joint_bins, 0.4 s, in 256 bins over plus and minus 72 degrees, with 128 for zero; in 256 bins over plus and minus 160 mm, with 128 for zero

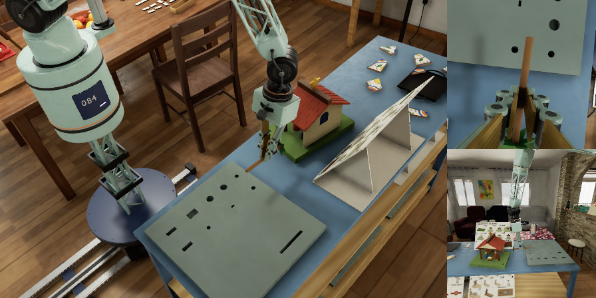R joints -24 59 97 -13 32 -52, 747 278 110, -7 -17 -98, -100 4 7, 11. Torso joints 355. Camera 1349 -369 1064, -55 43 -72, 70 71 -11

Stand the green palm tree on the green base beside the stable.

119 129 127 110 140 98 0 128
